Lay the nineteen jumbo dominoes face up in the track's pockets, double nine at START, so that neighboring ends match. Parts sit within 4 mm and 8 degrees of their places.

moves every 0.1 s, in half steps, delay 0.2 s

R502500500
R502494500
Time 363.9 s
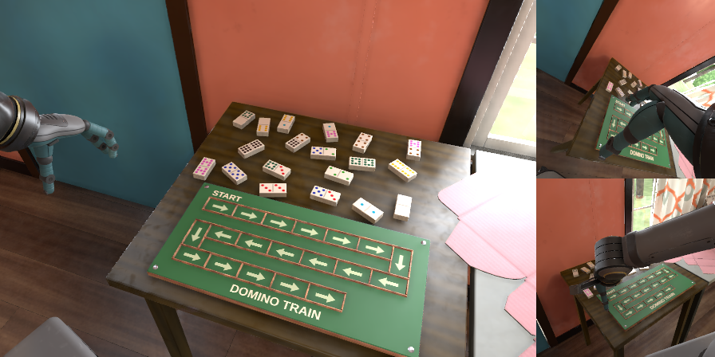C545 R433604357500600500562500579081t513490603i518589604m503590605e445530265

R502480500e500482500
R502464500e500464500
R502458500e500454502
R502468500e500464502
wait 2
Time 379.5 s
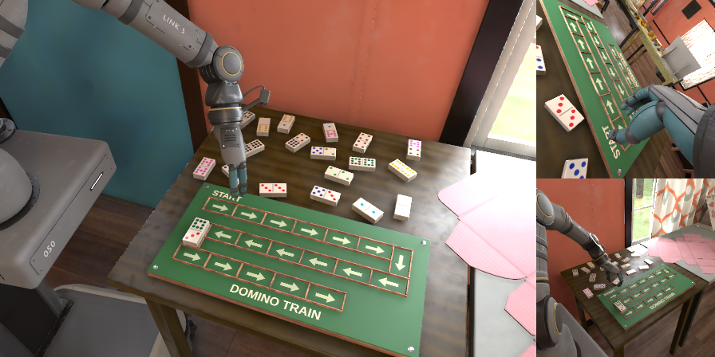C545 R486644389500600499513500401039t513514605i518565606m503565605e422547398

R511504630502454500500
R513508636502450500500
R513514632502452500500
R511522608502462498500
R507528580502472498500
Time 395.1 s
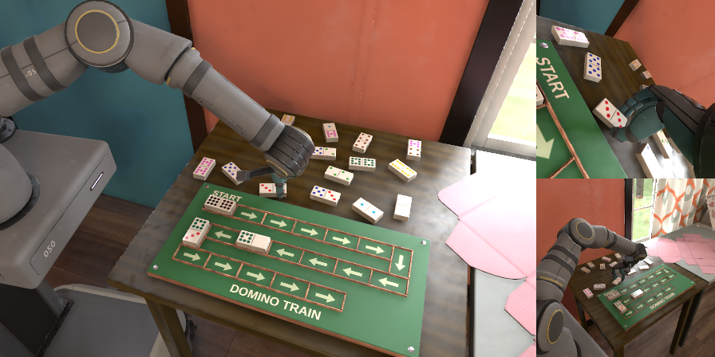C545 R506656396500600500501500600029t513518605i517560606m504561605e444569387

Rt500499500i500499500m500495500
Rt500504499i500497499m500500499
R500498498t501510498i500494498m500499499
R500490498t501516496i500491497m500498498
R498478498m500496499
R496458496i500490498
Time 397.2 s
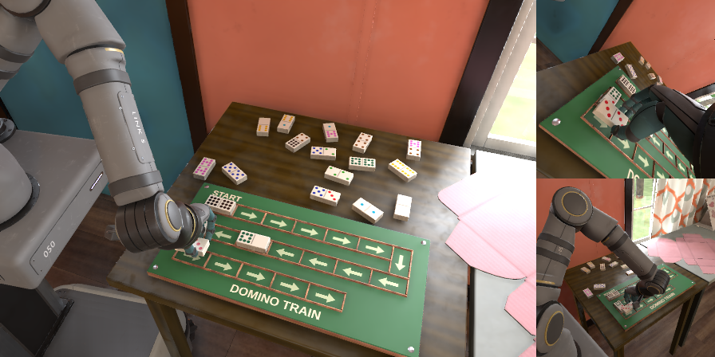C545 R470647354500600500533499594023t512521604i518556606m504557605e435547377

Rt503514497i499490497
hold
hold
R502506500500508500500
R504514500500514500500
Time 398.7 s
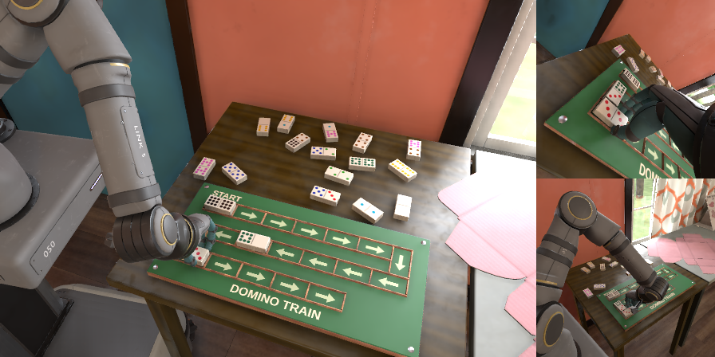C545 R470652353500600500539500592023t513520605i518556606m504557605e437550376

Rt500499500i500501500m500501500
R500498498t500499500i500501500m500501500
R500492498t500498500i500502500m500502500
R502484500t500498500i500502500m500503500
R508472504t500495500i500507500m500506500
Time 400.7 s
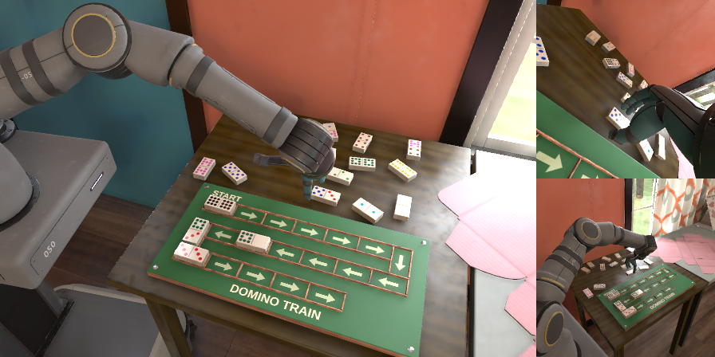C545 R524646389499600500541501591039t512514605i518566606m504566605e446571382

R506510500500502498500
hold
hold
R500498498
hold
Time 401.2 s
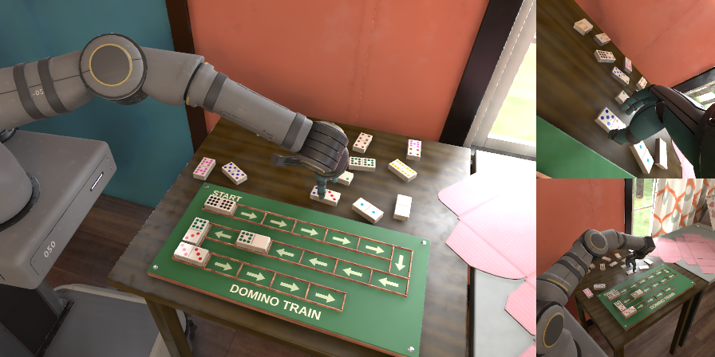C545 R529650392500600500542500591039t512514605i518566606m504566605e448578380

R500500498
R500514500500498500500
R500526500t500503500i500496500m500497500
R500532500t500505500i500494500m500495500
R500526498t500505500i500494500m500495500
R500514498t500505500i500493500m500495500
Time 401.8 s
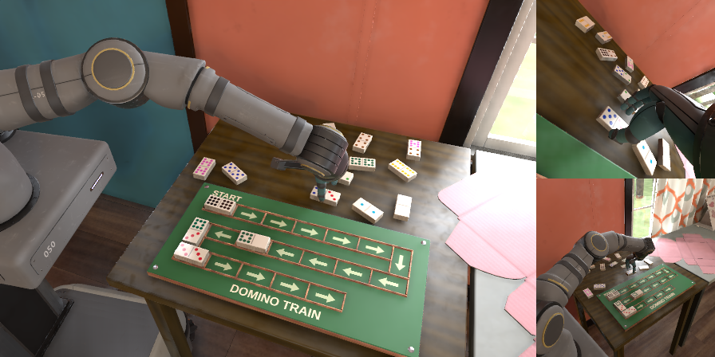C545 R529653392500600500541500591037t512515605i518564606m504564605e449579379

Rt500505500i500493500m500495500
Rt500505500i500493500m500495500
Rt500501500i500498500m500495500
Rt501504499i500496499m500499500
Rt501510498i500493498m500498499
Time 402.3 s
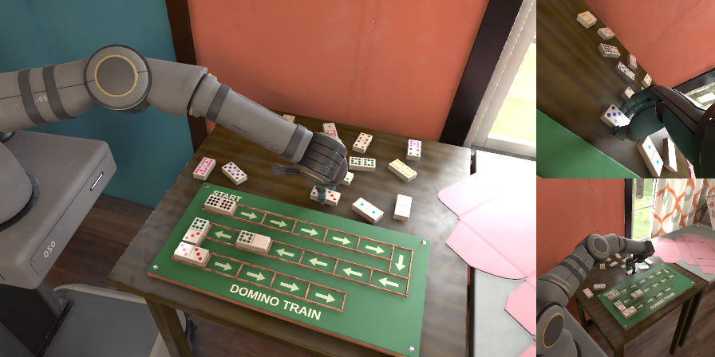C545 R529656392500600500541500591025t512519605i518556606m504557606e449582379

R500490498t501515496i499490497m500497498
R500478498t501517496i499489497m500496498
R498456498
R494442496502506500500t502516496i500488497m500495499
R480444488502520500500
R464458480500538500500
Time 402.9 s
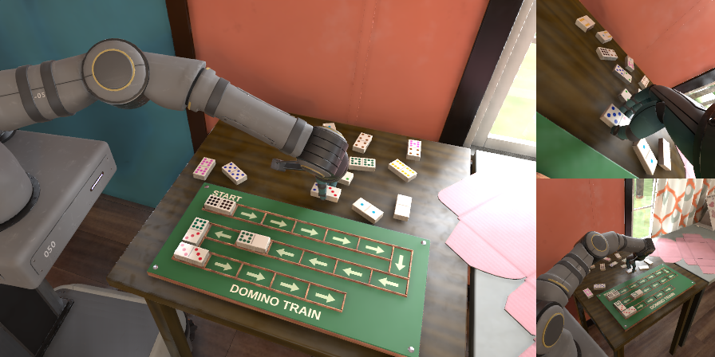C545 R529651392500600500541500591023t512520605i518556606m503557605e449580379

R444476470500556500500e446410560
R432490464500570500500
R426498457500580502500
R426500455500582502500
R428500453500584502500
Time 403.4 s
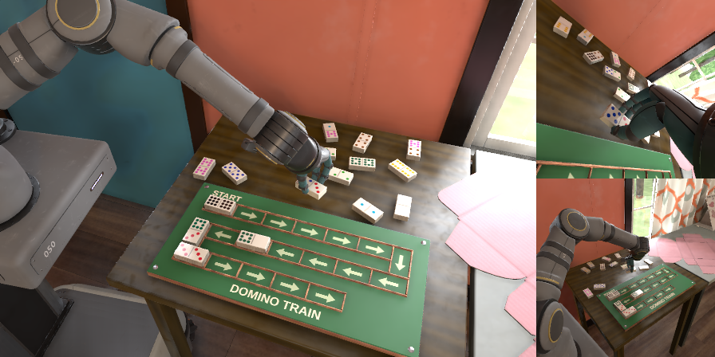C545 R520644387501600501571499571023t512520605i519555606m503557606e440562388

R432500454500582502500
R436502456498584502500e442458526
R440502456498582502500e446466524
R442500458498584502500e452470516
R446500456500582502500e464464490
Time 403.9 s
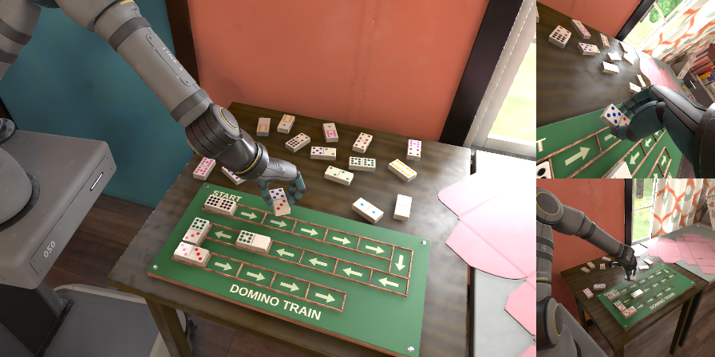C545 R505645377500600500599500514023t512520605i519555606m503557606e426548395

R450502456500584500500e482450446
R456500458500582500500e499448420
R460498458498582498500e505460426
R460498458498582502500e504480454
R460500458498582502500e508496478
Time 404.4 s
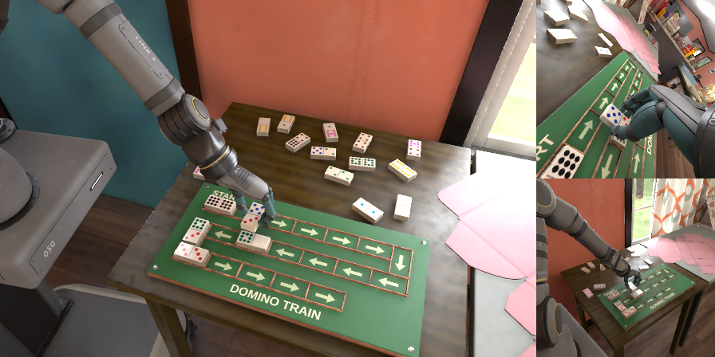C545 R494645368501600501588500452023t512520605i519555606m503557606e419539390

R464500458500584502500
R468500458500584500500
R472500460500582500500
R476500460500582502500
R480500460500582502500
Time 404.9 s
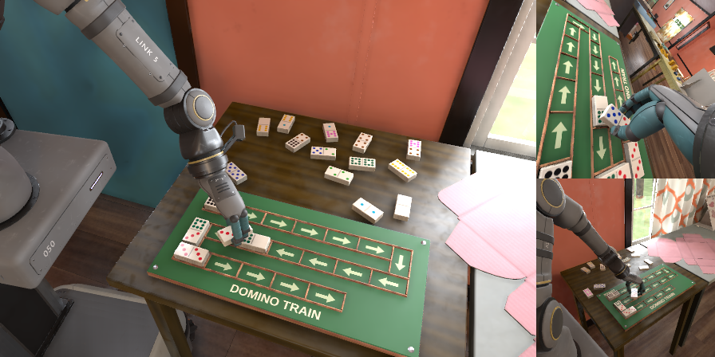C545 R485645359501600500542500409023t512520605i519555606m503557606e421537384

R482502460500580502500
R486506464500576500500
R490512470500562500500
R494516478500546500500
R498514488500524500500
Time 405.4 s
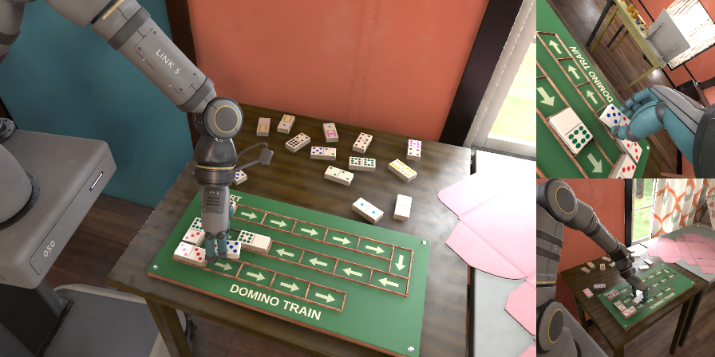C545 R481645351500600500482500402023t512520605i519555606m503557606e428542383

R498510492
R500504496500502500500
R500502498
Rt503516496i498488496m500495498
hold
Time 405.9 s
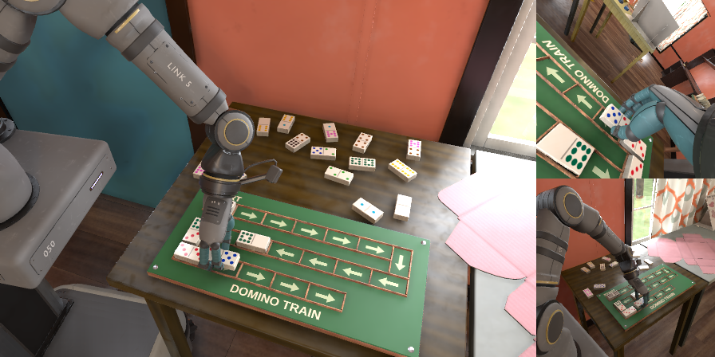C545 R480648349500600500467500406023t512520605i519555606m503557606e432545382

hold
R500508498500504500500
R498516498500508500500
R498518498500508500500
R498516500
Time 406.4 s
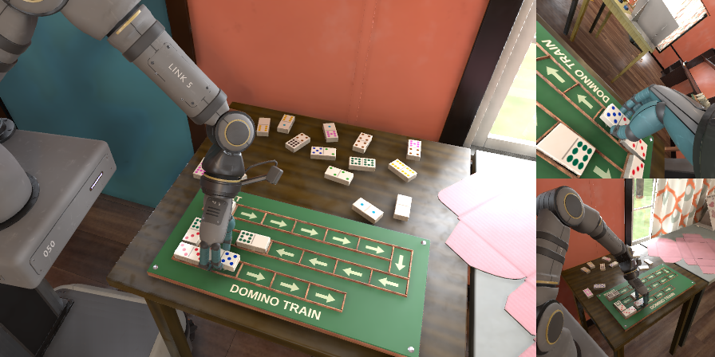C545 R480649349500600500465500406023t513520605i517555606m503556605e432546382

R500510498
R500508498
hold
hold
hold
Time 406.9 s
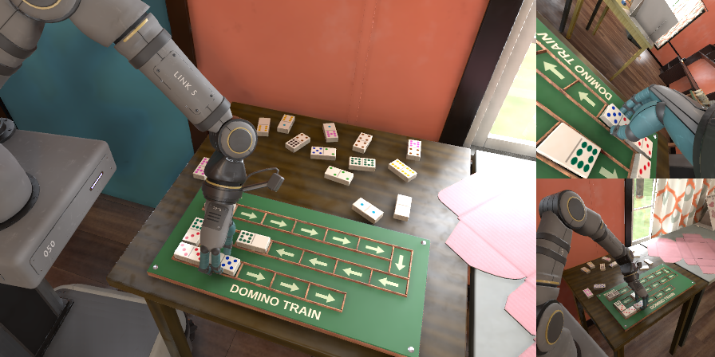C545 R480652349500600500463500407023t513520605i517555606m503556605e434548382

R500502498t500508498i500494498m500498499
Rt501500500i500499500m500499500
Rt500499500i500501500m500501500
R500498500t500499500i500502500m500502500
R500492500t500499500i500502500m500503500
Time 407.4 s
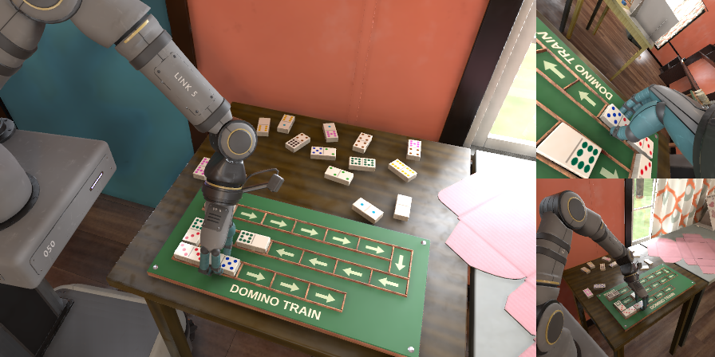C545 R480652349500600500463500407025t513518605i517556606m503556605e434549383

R500484500t500498500i500503500m500503500
R500472506500502500500t500493500i500510500m500508500
R500464520500506500500t500495500i500508500m500506500
R502464554500514500500t500497499m500505500
R501472588500522500500
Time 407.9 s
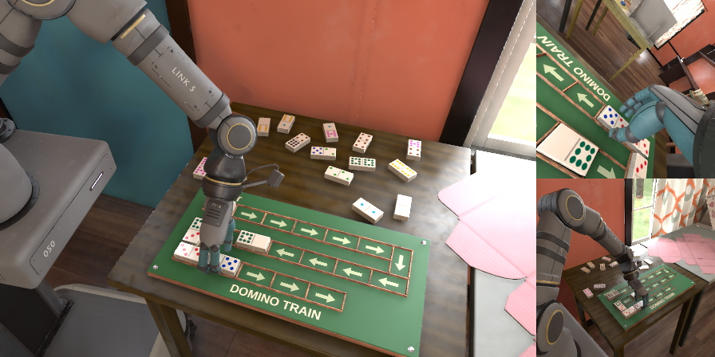C545 R480649350500600500462500407036t513514605i517563606m503562605e433547382

R503484624500530500500
R503494644500534500500i501500499
R503500654502538500500
R501502656502538500500
R501504652502538500500
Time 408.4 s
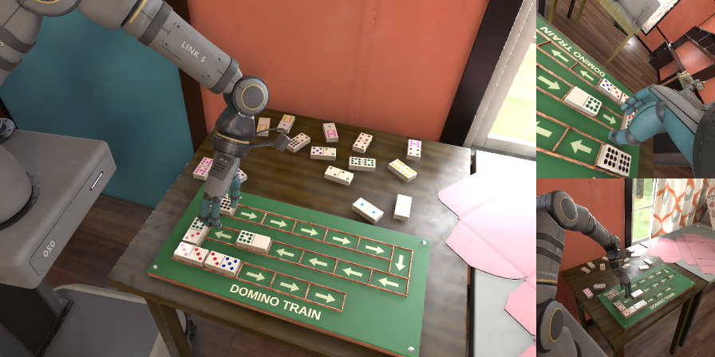C545 R481645373501600499445500416040t513513604i517566605m503565605e431549388

R501510646502536502500
R501520618502530502500
R501528586502522500500
R502526546
R502518520
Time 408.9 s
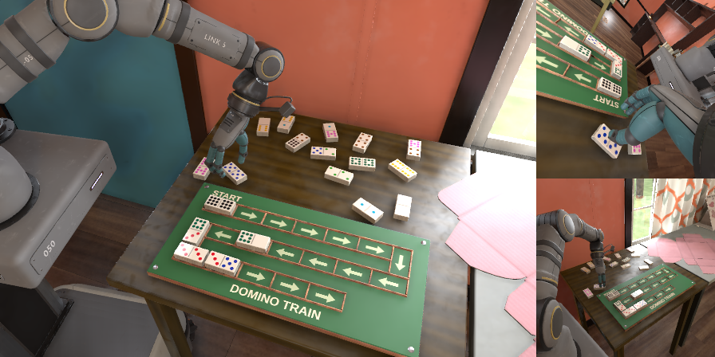C545 R481647404500600500425500434040t513513604i518566605m503565605e435562397

R502510506
hold
R500500498500500500500
hold
hold
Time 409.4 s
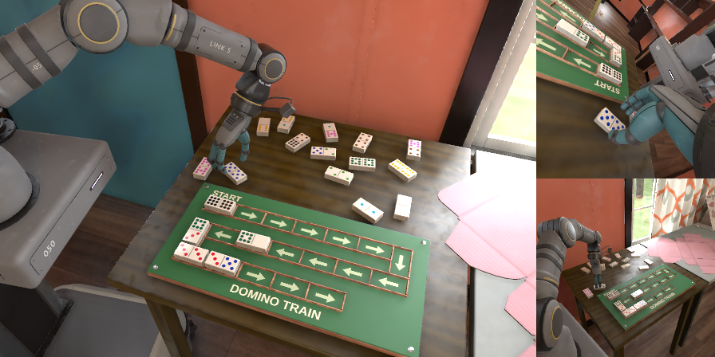C545 R481650409500600500423500437040t513513604i518566605m503565605e436568399

R500514498
R500528498t500503500i500498500m500497500
R500534498t500505500i500495500m500495500
R500528498
Rt500504500i500496500m500495500
R500506498t500504500i500496500m500495500
Ri500496500m500495500
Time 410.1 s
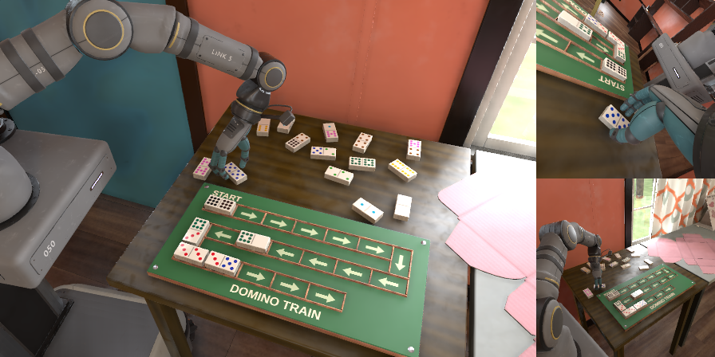C545 R481655409500600500423500437033t513516604i518562605m503561605e437571399

Rt500503500i500496500m500495500
Rt500498500i500496500m501500500
R500498498i500496500
R500490498t500504500i500499500m500498499
R500478498t501511498i499497499m500496499
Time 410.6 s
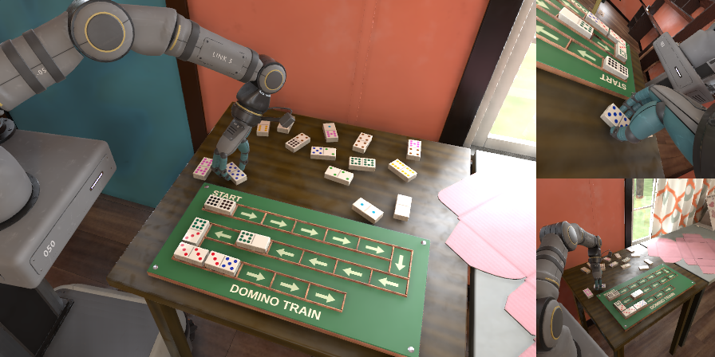C545 R481656409500600500423500437026t513518604i518557605m503557606e437571399

R500456496t501516497i499495498m500494498
R502442488500498500500i499493498
R506444462500492500500i500492498m500494498
R514458432500484500500
R521478398500476500500
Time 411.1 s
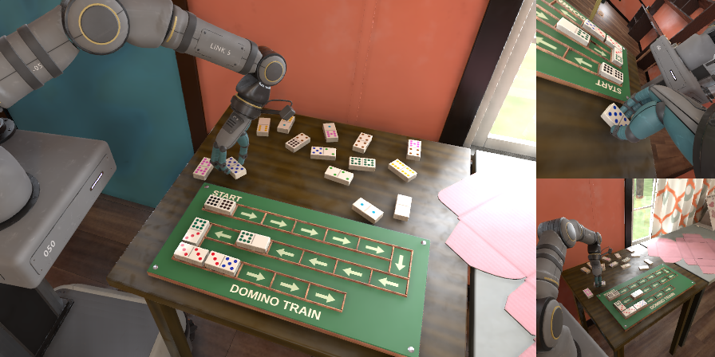C545 R482650408500600500423500436023t513520604i517557605m504556605e436567399

R527490374500470502500
R529498358500466502500e502462456
R531498352500464500500e506466452
R529498352500464500500
R529498354498464498500
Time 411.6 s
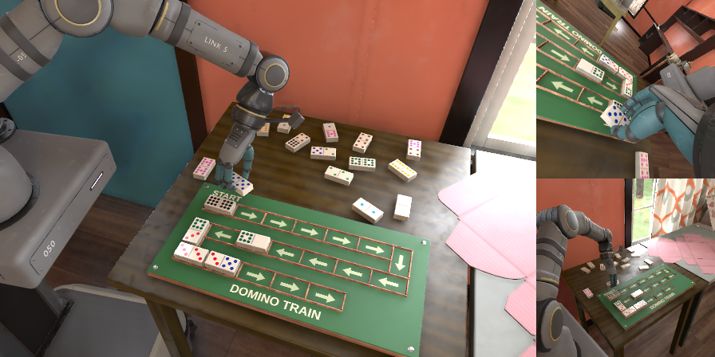C545 R486645387500600500435500424023t513520604i518556605m503556605e436558392

R529502356498466500500
R529506364498468500500
R523510388500474500500
R517514418500480498500
R510514454
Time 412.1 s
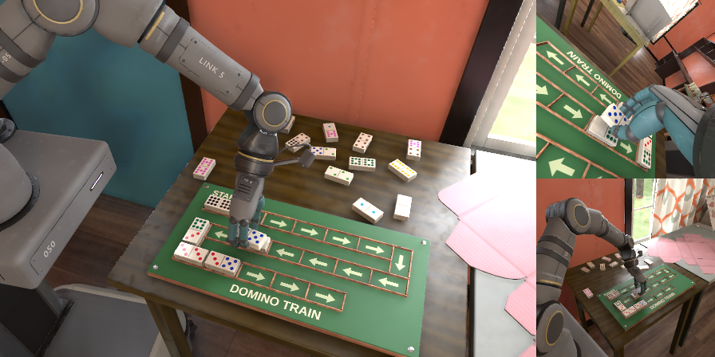C545 R493645355499600500458500409023t513520604i518556605m503556605e437553382

R504512478
hold
hold
hold
hold
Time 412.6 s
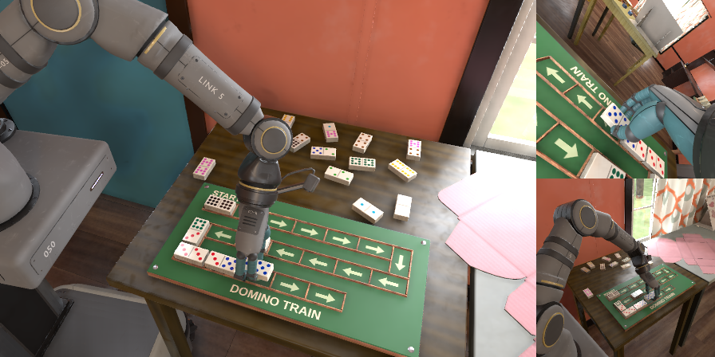C545 R495648344500600500466500406023t513520604i518556605m503556605e439554379

hold
R500508500500492500500
R500516500500486500500
R500520500
R500516498500494500500
R500512498t499513497
R500508498
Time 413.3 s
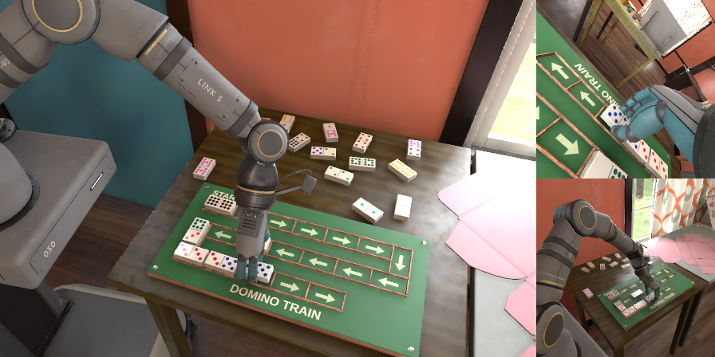C545 R495650344500600500472500404023t513520604i518556605m503556605e439554379

hold
R500502498
hold
hold
R500500498t500507498i500496499m500497499
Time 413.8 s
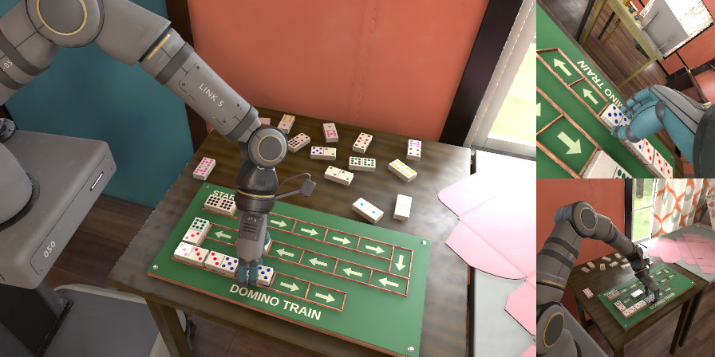C545 R495652344500600500472500404023t512520604i518556605m503556605e440555380

R500502498t500501500i500501500m500499500
Rt500499500m500501500
R500498500t500499500i500502500m500502500
R500492500t500498500i500502500m500503500
R498484500t500498500i500503500m500503500
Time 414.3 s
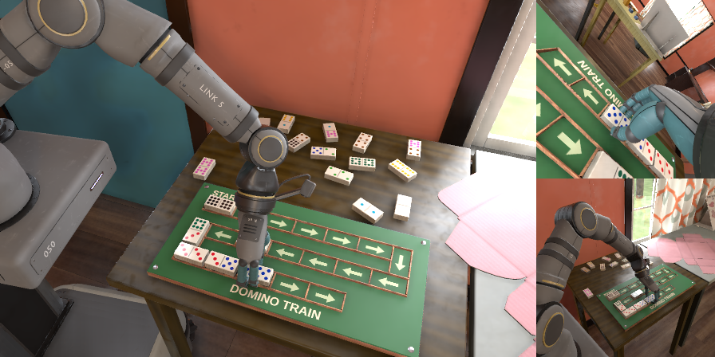C545 R495653344500600500472500404026t512519604i518557605m503556605e440555380

R496472504500496500500t500494500i500506500m500507500
R492462516500488502500t500496500i500506500
R482462542502472504500m500505500
R471472570502456508500t501499500
R459484596500440510500
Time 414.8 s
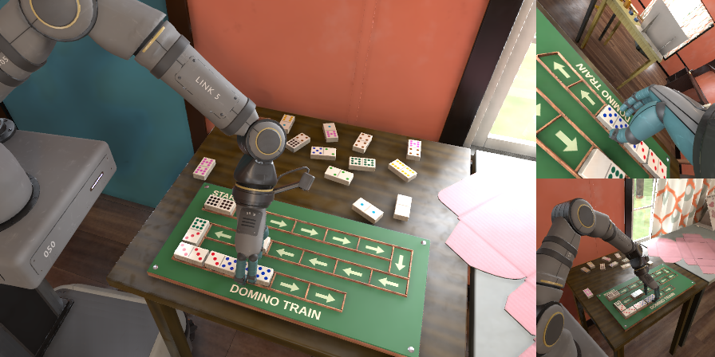C545 R494648345500600500475500403036t512514604i518563605m503563605e438552380

R453494612500430512500
R447498622498424512500
R447498624498422512500
R447498624496422510500
R447500624496422510500
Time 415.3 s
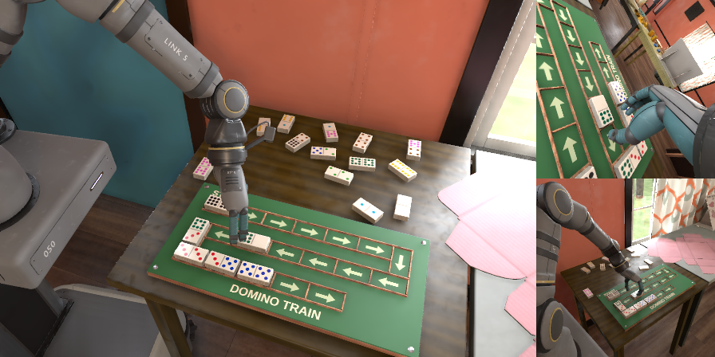C545 R486645365493600499519500402039t513513604i518565605m503565605e426542387

R447500624494422510500
R447502624492424510500
R447504622492424508500
R449510616492428508500
R457520594494442506500
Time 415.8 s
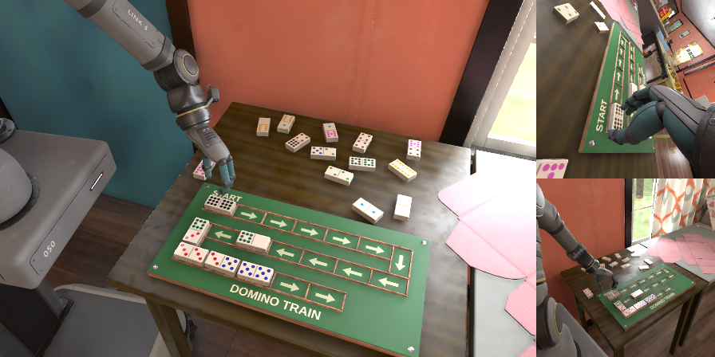C545 R474645393489599488571499430039t513513604i518565605m503565605e414537393

R470526568494458504500
R484526538498476502500
R494518516
R500510502
hold
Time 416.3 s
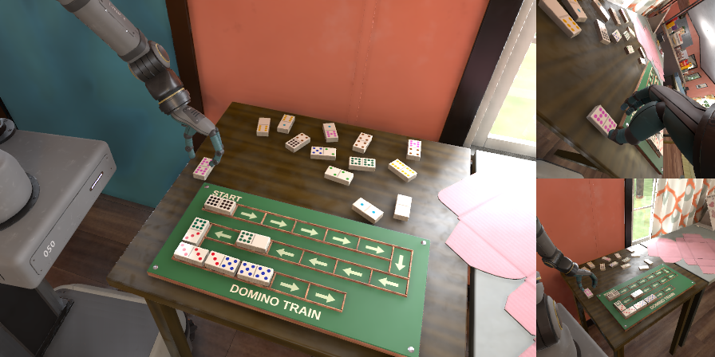C545 R465649412492597479594500465039t513513604i518565605m503565605e409539399

R502500498500500500500
hold
hold
R500514498e510508504
R502530498t500503500i500498500m500497500
R502536498t500506500i500495500m500495500
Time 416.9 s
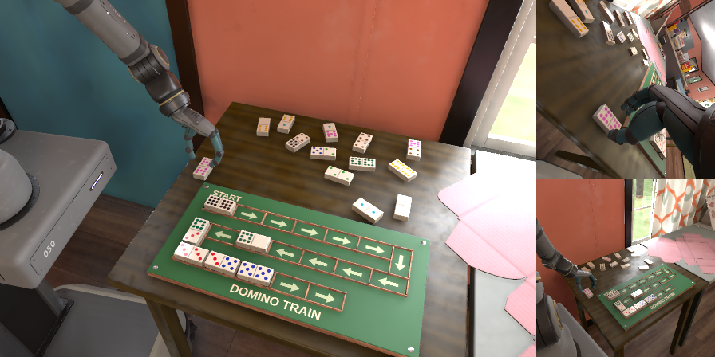C545 R465650413492597479594500466039t513513604i518565605m503565605e409540400

R502528498m500495500
R500514498t500505500i500495500m500495500
Rt500504500i500496500m500495500
Rt500504500i500496500m500495500
Rt500499500i500496500m500495500
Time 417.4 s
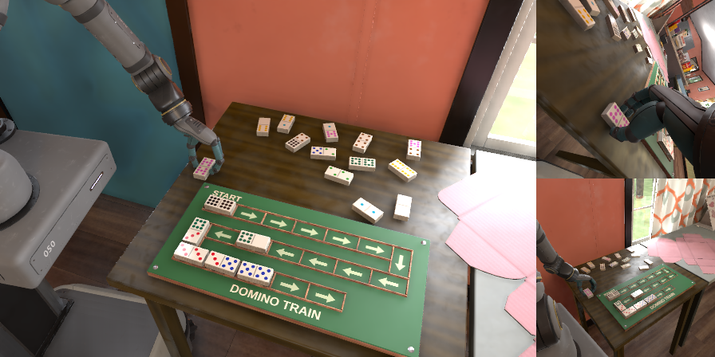C545 R465656413492597479594500466029t513518605i518560605m503560605e411543402

Rt500502500i500499500m500499500
R500498498t500508498i500497499m500498499
R500490498t501515496i500495498m500497498
R502478498500498500500t501515496i500493498
R508456498500496500500i499492498m501494498
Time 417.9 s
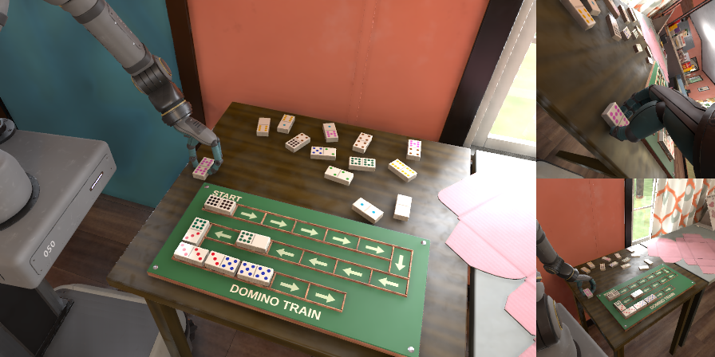C545 R465656413492597479594500466025t513519605i518557605m503557606e411543402

R520442494500492500500i499491498
R562444482500480500500
R612460469500464500500m500494498
R664478451500444500500
R688490437500428500500
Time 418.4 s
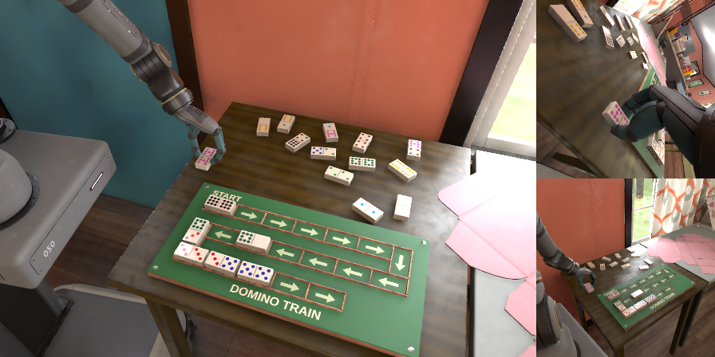C545 R469647412493597478596500471023t513521604i517557605m504557605e410538397

R681496429500424500500
R657498429502428500500
R629500431502434500500
R604500433502438498500e583534359
R588500437502442498500e571548333
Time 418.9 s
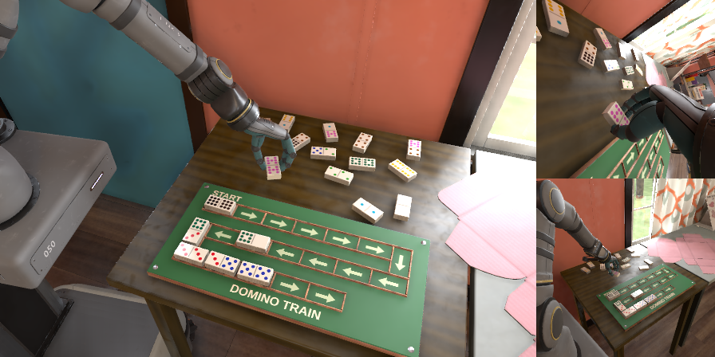C545 R506645400503597477598501519023t513521604i517557605m503557605e426543387

R578498437502444498500e557572312
R573496429502440498500e541606296
R567492414504434498500e521638306
R555492400504428498500
R541496390504424498500
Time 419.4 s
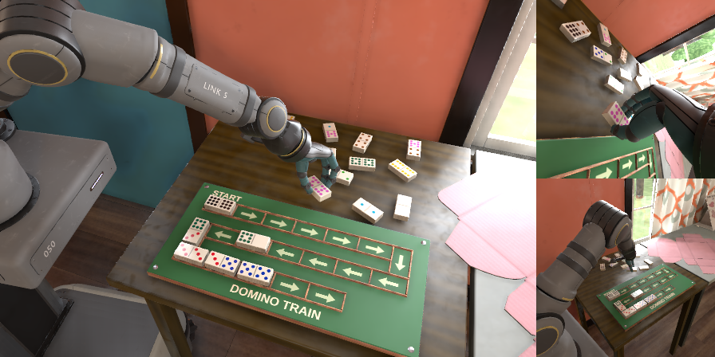C545 R526646386512597480580502560023t513521604i517557605m503557605e441555350

R521506400504432498500
R507514422502446498500
R498516454500468500500
R498512478500484500500
R498508494
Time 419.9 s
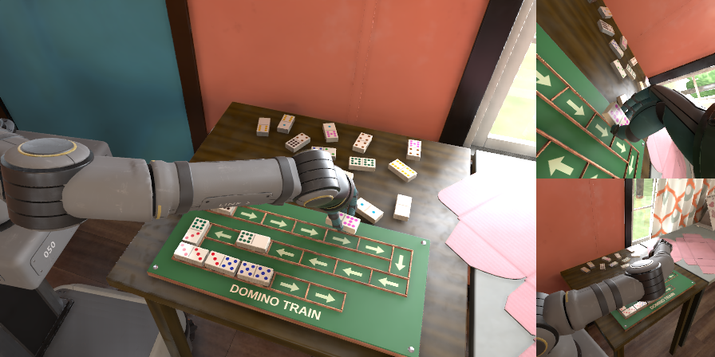C545 R534646365520597491540500592023t513521604i517557605m503557605e442584328

hold
hold
R500498500
hold
hold
hold
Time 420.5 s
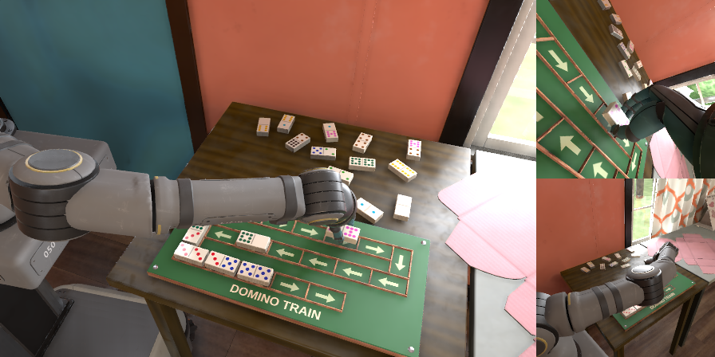C545 R534648363521598493534500594023t513521604i517557605m503557605e442587328

R500508500
R500516502t499513497
R500520502
R502516500
R500512498
R500508498
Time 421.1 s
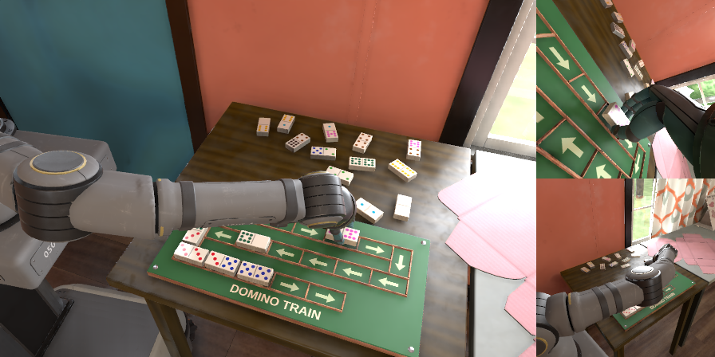C545 R534651363521598493534500594023t512521604i517557605m503557605e442588329

R498504500
hold
hold
Rt502514497i500492498
hold
Rt501510498i500494499m500496499
